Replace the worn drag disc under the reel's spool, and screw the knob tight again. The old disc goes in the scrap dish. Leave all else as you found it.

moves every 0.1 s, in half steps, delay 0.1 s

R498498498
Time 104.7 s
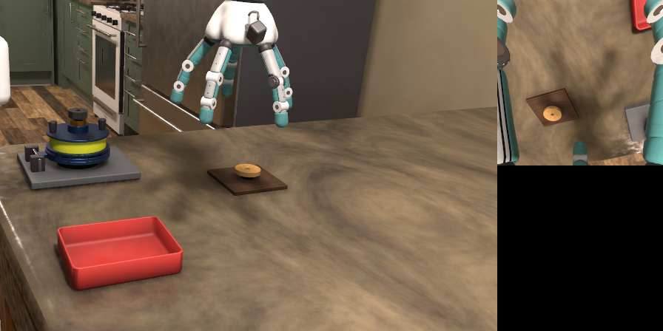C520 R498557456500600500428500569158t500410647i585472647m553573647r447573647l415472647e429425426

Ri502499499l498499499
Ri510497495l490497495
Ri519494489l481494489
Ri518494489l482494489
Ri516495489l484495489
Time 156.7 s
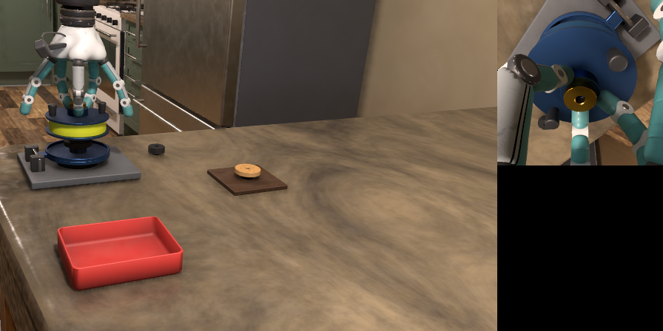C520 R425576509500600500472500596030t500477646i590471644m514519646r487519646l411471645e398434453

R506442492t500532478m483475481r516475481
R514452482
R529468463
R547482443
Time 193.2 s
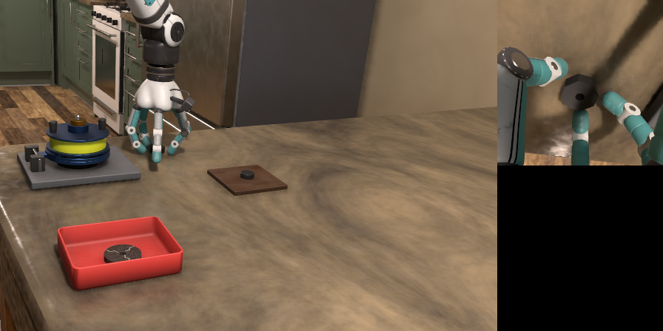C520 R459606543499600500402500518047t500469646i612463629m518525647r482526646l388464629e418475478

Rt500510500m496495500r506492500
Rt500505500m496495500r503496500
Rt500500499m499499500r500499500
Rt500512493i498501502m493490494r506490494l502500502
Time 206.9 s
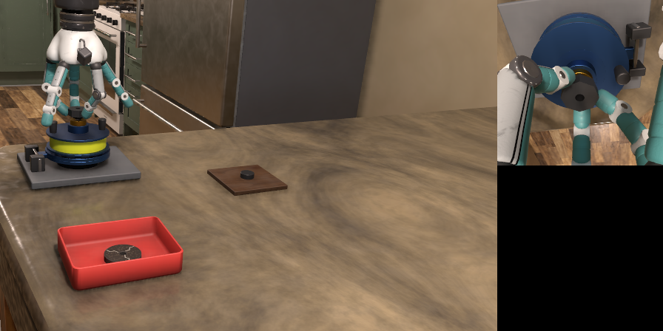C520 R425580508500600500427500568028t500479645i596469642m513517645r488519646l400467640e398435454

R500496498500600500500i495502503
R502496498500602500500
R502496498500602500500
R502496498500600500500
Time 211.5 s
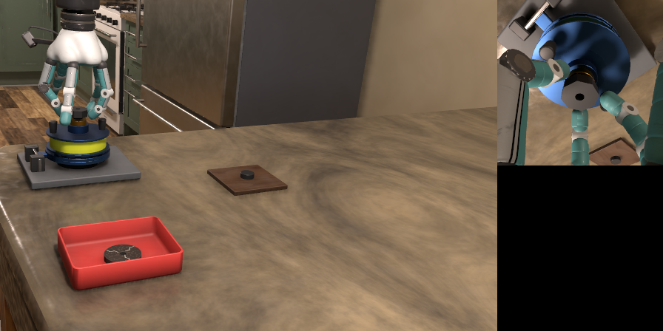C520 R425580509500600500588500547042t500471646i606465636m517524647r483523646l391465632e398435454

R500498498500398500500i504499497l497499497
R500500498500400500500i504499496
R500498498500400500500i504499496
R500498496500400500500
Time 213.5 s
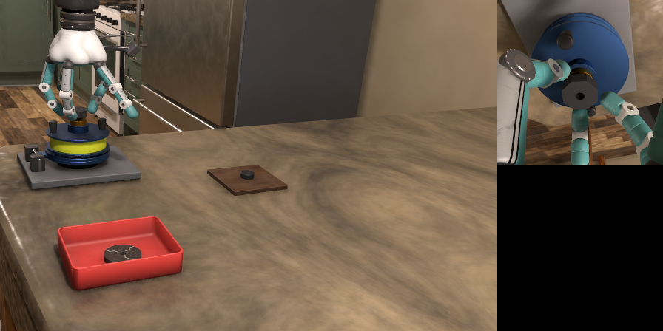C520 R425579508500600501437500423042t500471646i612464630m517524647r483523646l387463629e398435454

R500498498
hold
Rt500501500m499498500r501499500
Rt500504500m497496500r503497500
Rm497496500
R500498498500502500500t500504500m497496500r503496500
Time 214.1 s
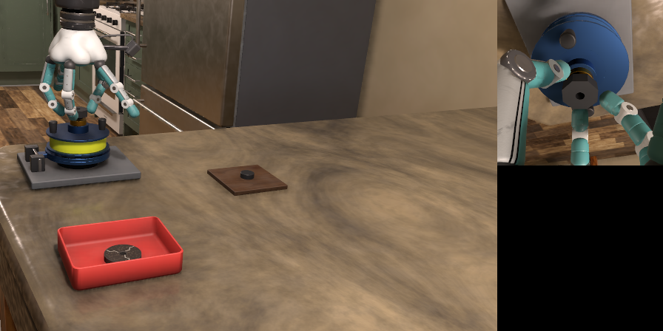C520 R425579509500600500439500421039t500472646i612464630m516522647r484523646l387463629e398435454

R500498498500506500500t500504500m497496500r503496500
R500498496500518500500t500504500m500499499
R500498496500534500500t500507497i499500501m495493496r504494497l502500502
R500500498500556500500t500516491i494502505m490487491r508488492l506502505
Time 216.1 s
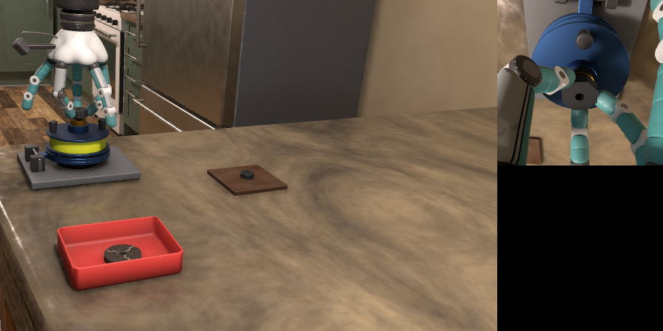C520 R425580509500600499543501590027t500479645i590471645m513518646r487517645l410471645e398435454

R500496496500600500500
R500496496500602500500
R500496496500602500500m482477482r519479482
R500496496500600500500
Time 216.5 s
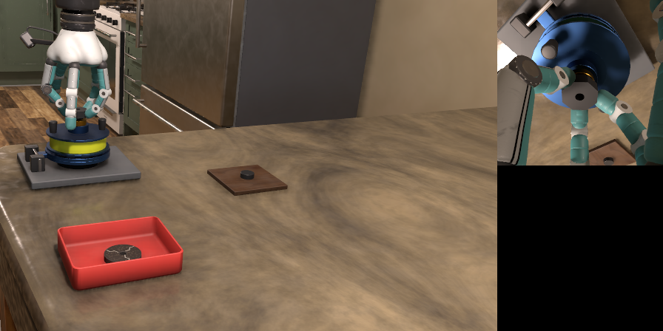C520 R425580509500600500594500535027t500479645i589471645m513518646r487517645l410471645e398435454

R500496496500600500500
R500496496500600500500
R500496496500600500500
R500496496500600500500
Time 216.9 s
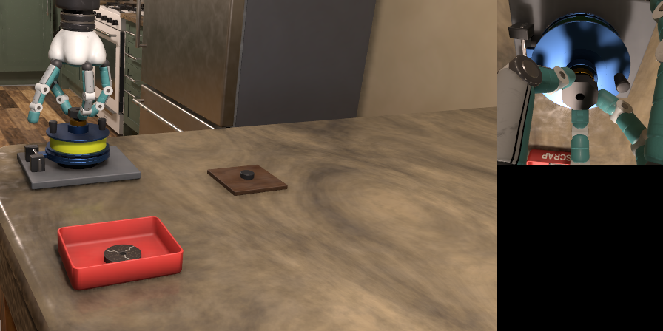C520 R425580509500600500591500459027t500479645i589471645m513518646r487518645l410471645e398435454

R500496496502600500500
R500496496502602500500
R500496496500600500500
R500496496500588500500
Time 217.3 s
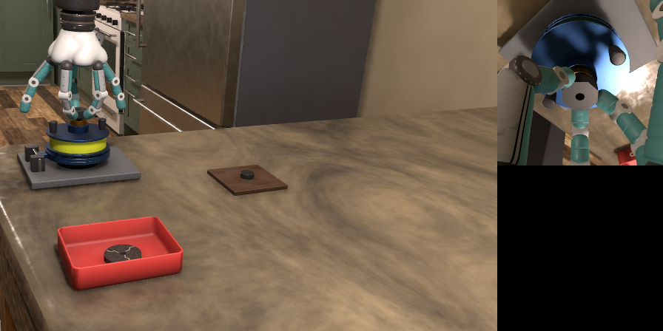C520 R425580509500600501537501407027t500479645i589471645m513518646r487518645l410471645e398435454

R500496496500574500500
R500496496500556500500
R500496496500538500500
R500496496500518500500t500527482i499501501m482480484r518480484l501501501
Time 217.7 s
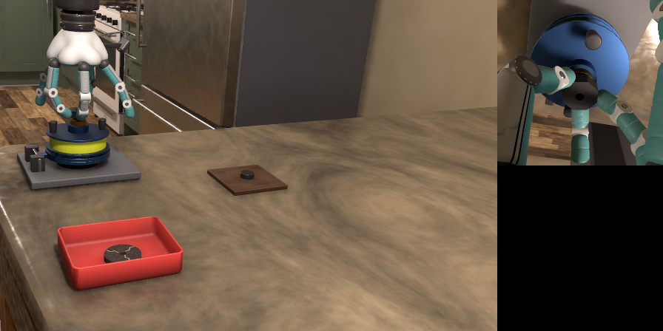C520 R425580509500600500480500402027t500479645i589471645m513518646r487518645l410471645e398435454

Rt500521486i498501501m485484488r515484487l502501501
R500496496502500500500
Rt500521487i499500500r515485488
Rt500520488m486485489r514486489
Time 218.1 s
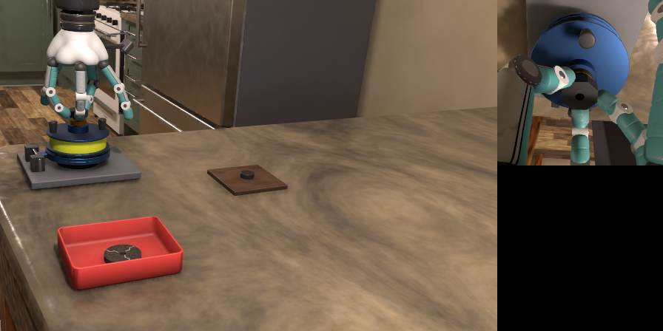C520 R425580508500600500472500404028t500478645i588472645m513518646r487518645l412472645e398435454

Rt500516491i501500500m489489492r511489492l499500500
Rt500506498m496496498r504496498l499500500
Rt500499500i500500501m501500500r500501500l501500500
R500498498500498500500i499500500l501500500
R500498498500494500500t500500499m500500499r500500499
R500498498500482500500t500500499m500501499r500500499
R500498498500466500500t500497500m501502500r499502500
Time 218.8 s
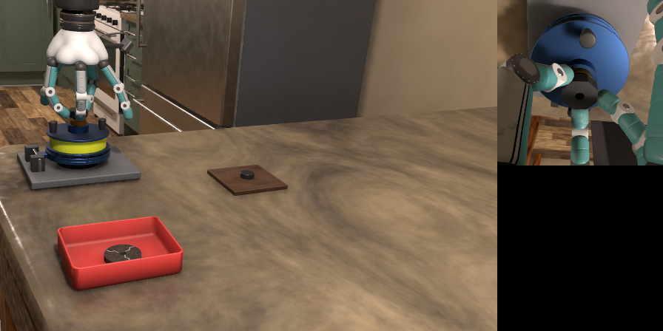C520 R425580509500600500475500403032t500476646i587472646m515519646r486519646l413472646e398435454

R500498496500446500500t500497500m501502500r499503500
R500498496500426500500t500498500
R500498496500412500500i505499498m501502500r499502500l495498498
R500498498500404500500t500499500i512496494m501502500l485495492
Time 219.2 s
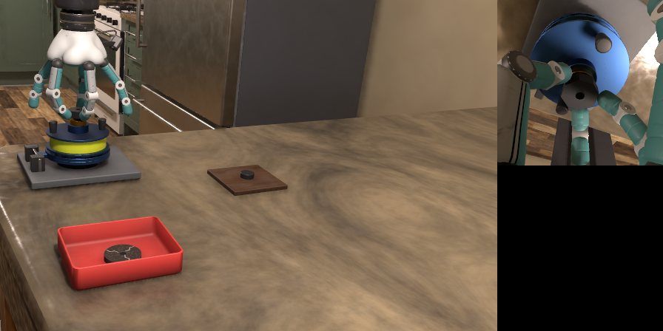C520 R425580508500600500515500401037t500473645i588471645m515521646r485521646l412472646e398435454

R500498498500400502500t500498501i517494490m501502500r499502500l484495491
R500498498500400502500i515495490r499501501l485495490
R502498496502400500500t500498501i512496491m501501501r499501501l488496491
R500498496502400500500i509497493l491497493
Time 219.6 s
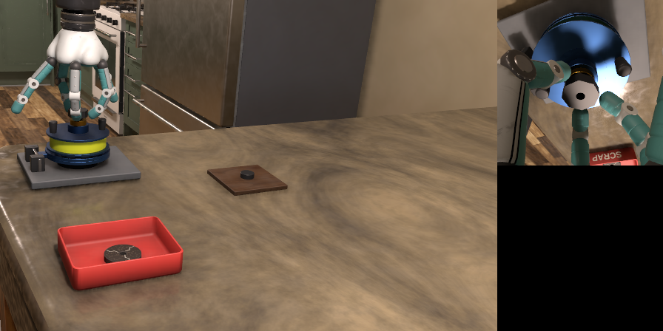C520 R425580509499600500578500438041t500472646i603466637m516523646r484523646l397466637e398435454

R500498498500400500500i506498495
R500498498500400500500i503499497l498499498
R500498498500400500500
R500498496500400500500i501500499
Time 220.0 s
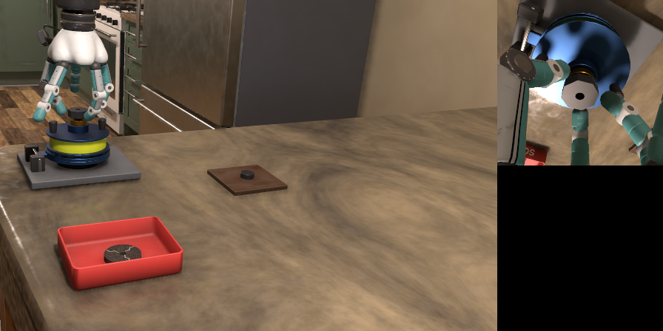C520 R425580509499600500599501510043t500471646i612464630m517524647r483524647l389464631e398435454

R500498496500400500500
R500498498500400500500l499500499
R500498498500400500500
R500498496500400500500
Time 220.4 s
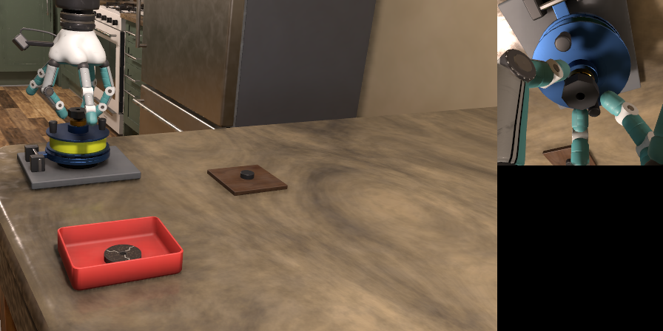C520 R425580509500600499564501577043t500471646i613464629m517524647r483524647l388463630e398435454

R500498496500400500500l498499498
R500498498500400500500
R500498498500398500500
R500498498500398500500l499500499
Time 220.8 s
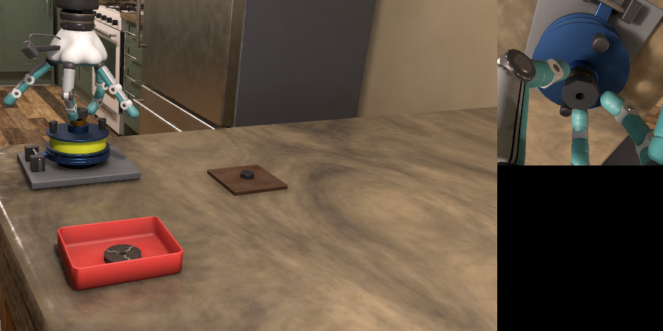C520 R425580509500600499492501600043t500471646i613464629m517524647r483524647l388463630e398435454

R500498496500400500500
R500498496500400500500
R500498496500400500500
R500498496500400500500
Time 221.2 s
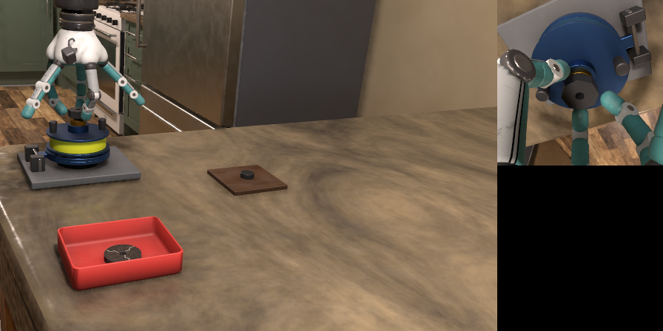C520 R425580509501600500424501566043t500471646i613464629m517524647r483524647l387463629e398435454

R500498498500400500500
R500498498500400500500
R500498496500400500500
R500498496500402500500
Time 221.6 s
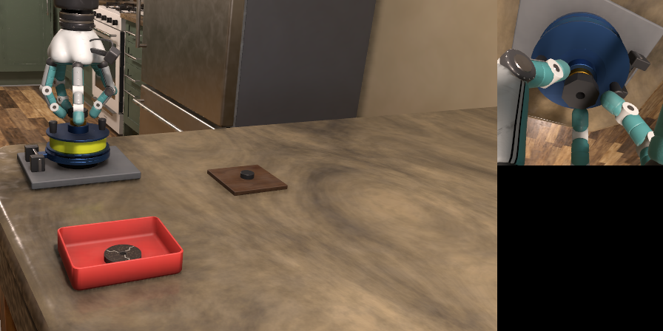C520 R425580509501600500400501494043t500471646i613464629m517524647r483524647l387463629e398435454

R500498496500412500500
R500498496500426502500
R500498498500444502500
R502498498502462500500
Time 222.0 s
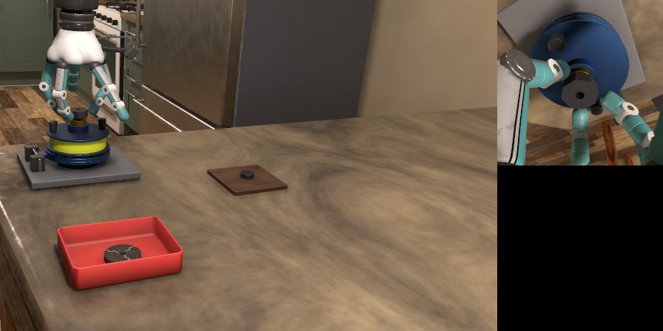C520 R425580508500600500426500433043t500471646i613464629m517524647r483524647l387463629e398435454

R500498498502482500500
R500498496500496500500
hold
hold
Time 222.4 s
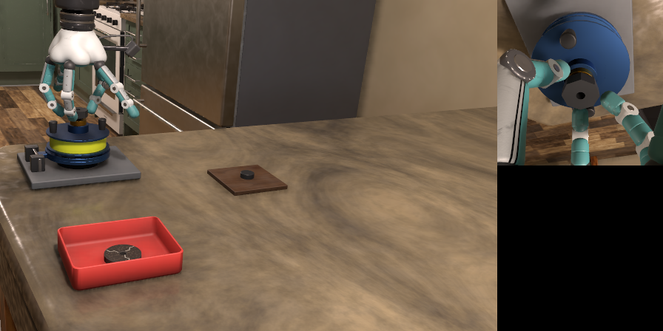C520 R425580509500600500439500421043t500471646i613464629m517524647r483524647l387463629e398435454

Rt500501500m499498500r501498500
Rt500504501m497495500r503496500
R500498496500502500500m497495500r503496500
R500498498500506500500t500505500m496495500r503496500
R500498498500518500500t500502499m499498499r501499499
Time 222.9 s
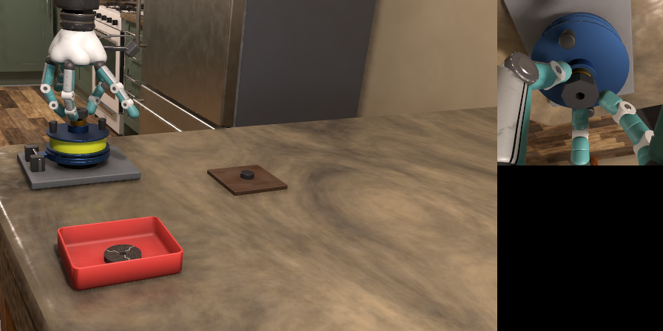C520 R425580508500600500438500422036t500474647i613464629m515521647r485521647l387463629e398435454

R500498498502534500500t500510495i498501502m495493496r505493496l503501502
R500498498502554500500t500517491i495502505m490488492r509487492l506502505
R500498496500574500500t500523487i494502505m486483488r512482489l506502505
R500498496500588500500t500524485i494502505m484481486r514480487l506502505
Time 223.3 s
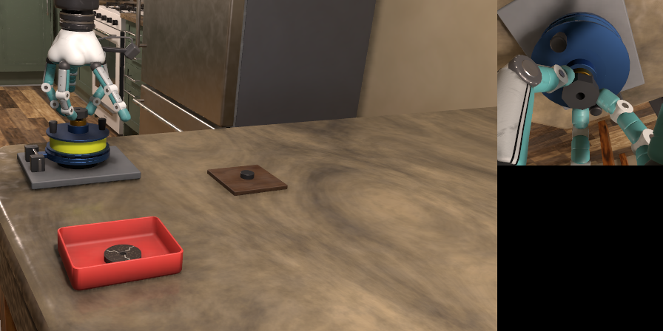C520 R425580509500600501420500440029t500478646i611464631m514518646r487519646l390464631e398435454

R500498496500596500500t500526482i494502505m483480484r515479485l506502505
R500498496500600500500t500527481i494502505m482479483r516478484l506502505
R500498498500600500500t500526482i494502504r515479484l506502504
R500496498500600500500i494502504m482480483l506502504
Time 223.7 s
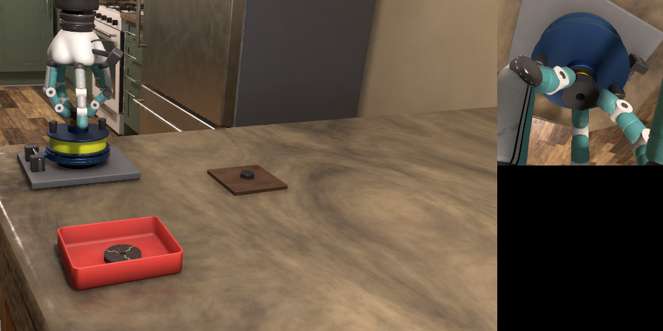C520 R425580509500600500400500508027t500479645i604467637m514517646r487518646l397466637e398435454

R500496498500600500500t500526482i494502504r516479484l506502504
R500498498500602500500t500527482i493502504m482479483l507502504
R500496498500602500500r516478484l506502504
R500496498500600500500
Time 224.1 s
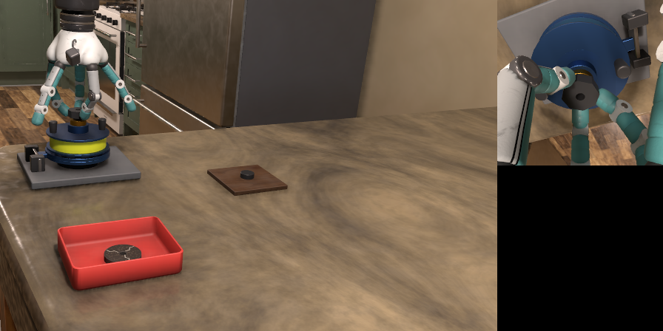C520 R425580509500600500434500575027t500479645i596469642m514517646r487518646l404469642e398435455

R500498498500600500500i497501501m481479483l503501502
R500498498500600500500i497501501m481480483r516479484l501500500
R500496498500600500500i497501501
R500496498500600500500
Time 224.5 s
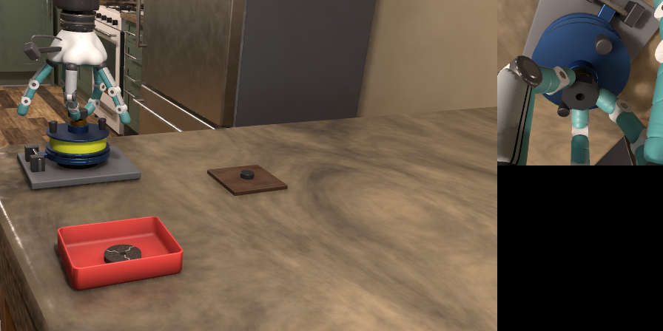C520 R425580508500600499506501600027t500479645i591471644m513517646r487518646l408470645e398435455

R500498498500600500500t500526482l502501501
R500498498500600500500
R500496498500600500500
R500496498500602500500
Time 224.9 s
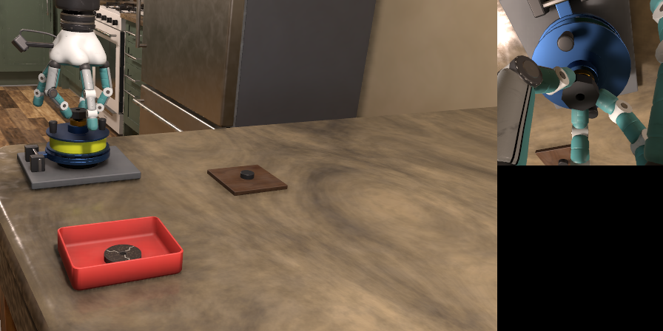C520 R425580508500600499573501568027t500479645i590471645m513517646r487518646l409470645e398435455

R500498498500602500500
R500498496500600500500
R500496496500600500500m481480482r518479483l501500500
R500498496500600500500
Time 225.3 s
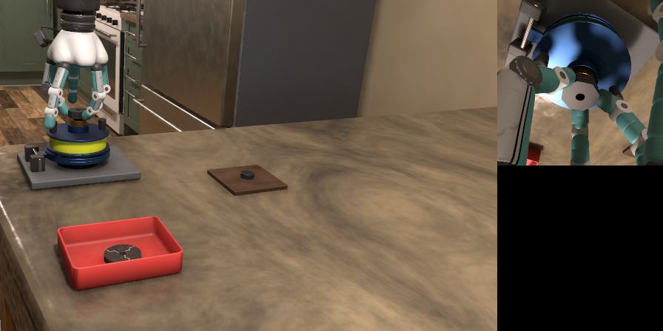C520 R425580509499600499600500497027t500479645i590471645m513517646r487518646l410471645e398435455

R500498496502600500500
R500496496502600500500
R500498496500600500500
R500498496500600500500t500527482m480479482
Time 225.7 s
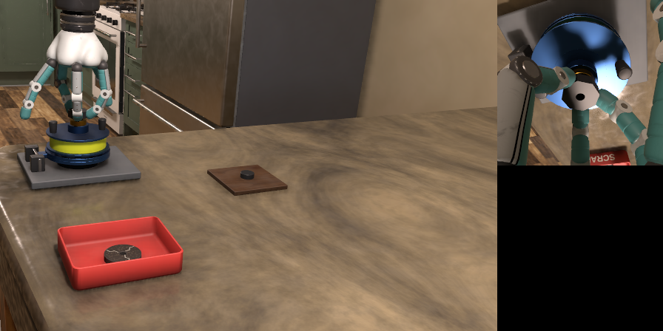C520 R425580509500600500569501428027t500479645i590471645m513517646r487518646l411471645e398435454

R500496496500598500500
R500498496500590500500
R500498496500576500500
R500496496500556500500
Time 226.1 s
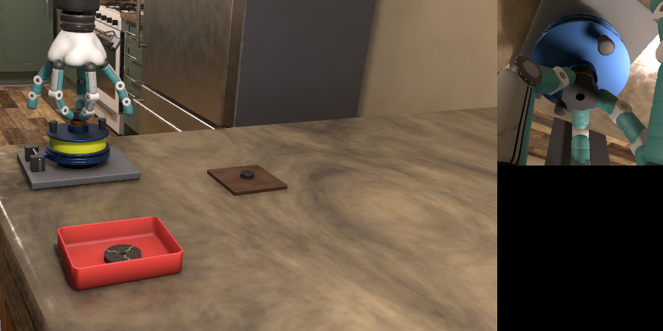C520 R425580509500600500503500400027t500479645i590471645m513517646r487518646l411471645e398435454

R500498496500536500500
R500498496500518500500
hold
hold
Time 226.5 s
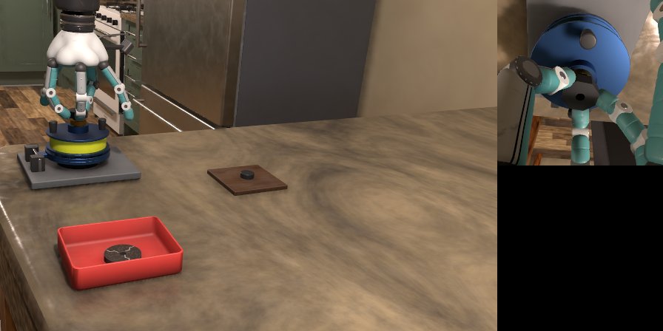C520 R425580509500600500473500404027t500479645i590471645m513517646r487518646l411471645e398435455

Rt500521487m485484487r514484488
Rt500507497m494494497r505494497
R500496496502498500500t500499500m500500501r500500501
R500498496502494500500m500501500r500501500
R500498498500482500500t500500499m500501499r500501499
R500498498500466500500t500500499m500501499r500501499
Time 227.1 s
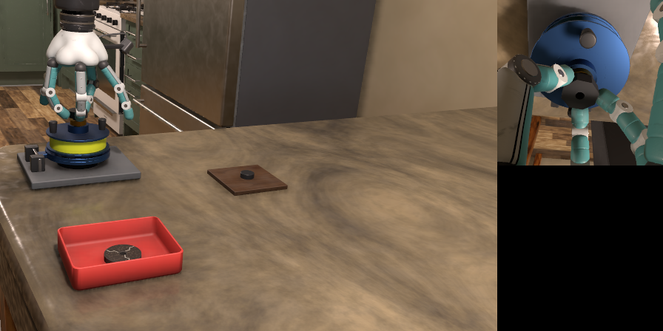C520 R425580508500600501475501403031t500476646i590471645m514518647r486519647l411471645e398435454

R500498498500446500500t500498499m501502499r499502499
R500498496500426500500t500497500m502503500r499503500
R500498496500412500500m502502500r499503500
R500498498500402500500t500499500m501501500r499501500
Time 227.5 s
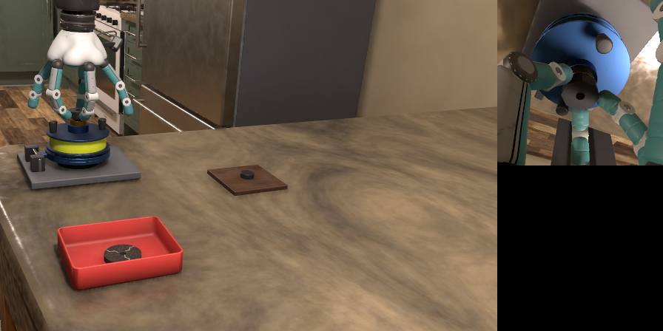C520 R425580508500600500515500401035t500474645i590471645m515520646r485521646l411471645e398435454

R502498498500398500500t500499500i510497494m501501500r499501500l489497494
R502498498500398500500t500498501i516495491m501502501r499501501l487496492
R500498498502400500500i514495491l487496492
R500498498502400500500t500498501i511496492l488496492
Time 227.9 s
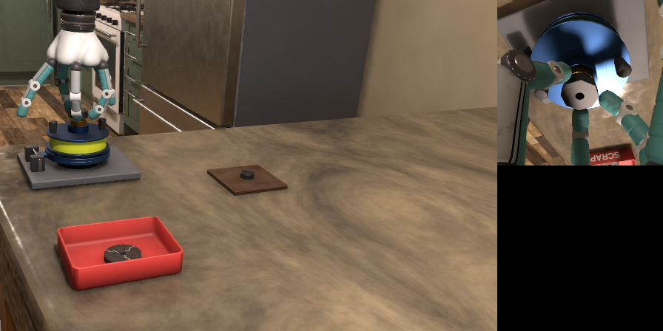C520 R425580509500600500579500439039t500473645i598469640m517522646r484523646l404469641e398435455

R500498496500398500500i509497493l491497494
R500498496498398500500l492497494
R500498498500398500500i504499496l495498495
R500498498500398500500
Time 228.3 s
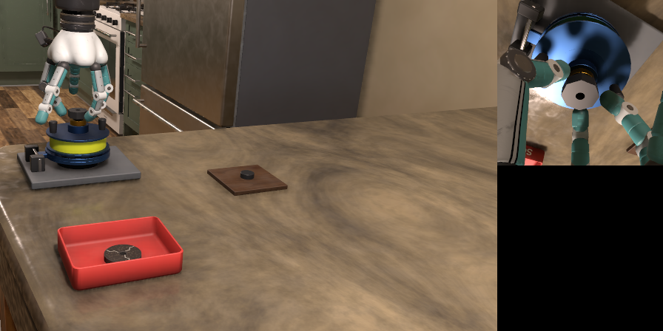C520 R425580509500600499598500522042t500471646i612464630m517523647r483524647l390464632e398435455

R500498496500400500500i501500499l498500498
R500498496500400500500i502499498l496499496
R500498498500398500500i502499498l496499496
R500498498500398500500i504499496
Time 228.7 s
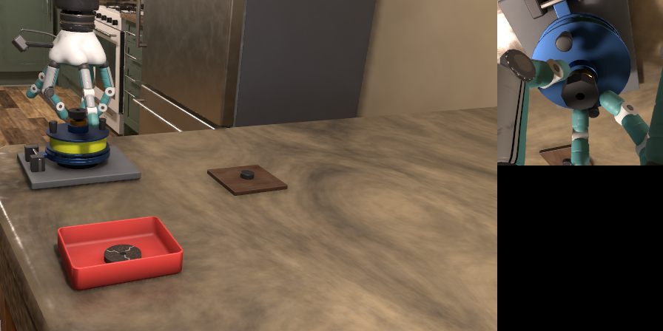C520 R425580508500600500562500579042t500471646i610465632m517523647r483524647l390464632e398435455

R500498496500398500500l496499496
R500496496500398500500l496499496
R500496498500400500500
R500498498500400500500i504498496
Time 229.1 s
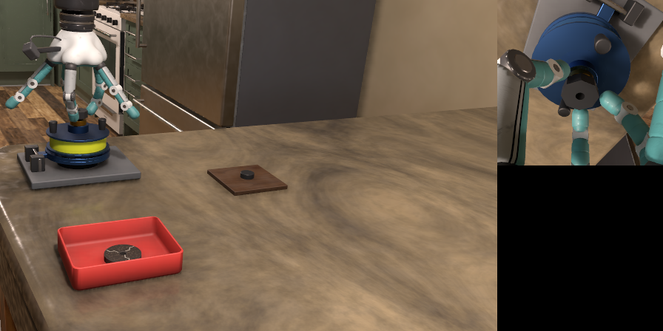C520 R425580509500600500488500599042t500471646i610465632m517523647r483524647l390464632e398435454

R500500496500398500500
R500498496500400500500i503499497
R500498496500412500500i500500499
R500498498500426500500
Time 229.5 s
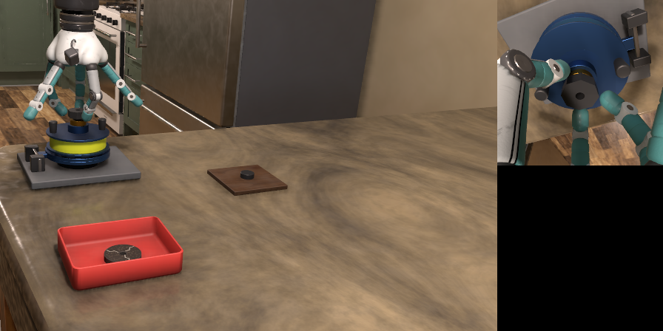C520 R425580509500600500422500563042t500471646i613463629m517523647r483524647l390465632e398435454

R500498498500444500500i501499499
R500498496500462500500i502499498
R500498496500480500500
Ri502500498
